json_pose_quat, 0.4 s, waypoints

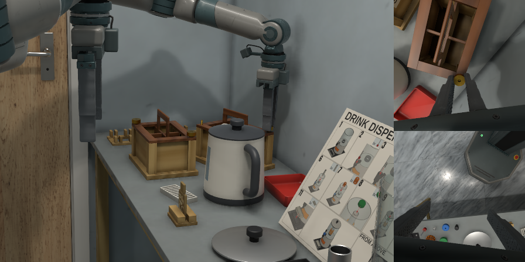R 406 -175 309, 0 0 -100, -35 94 0, 128. L 580 601 127, 0 0 -100, 14 99 0, 23. Base. Camera 860 -1141 597, -26 93 -27, 96 28 3
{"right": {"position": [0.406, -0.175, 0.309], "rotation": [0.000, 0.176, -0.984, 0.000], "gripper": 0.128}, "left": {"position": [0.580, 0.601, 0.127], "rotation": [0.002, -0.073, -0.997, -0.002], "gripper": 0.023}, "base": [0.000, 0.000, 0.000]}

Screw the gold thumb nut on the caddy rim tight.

{"right": {"position": [0.406, -0.176, 0.309], "rotation": [0.000, 0.176, -0.984, -0.001]}, "left": {"position": [0.581, 0.602, 0.128], "rotation": [0.002, -0.047, -0.999, -0.002], "gripper": 0.037}}
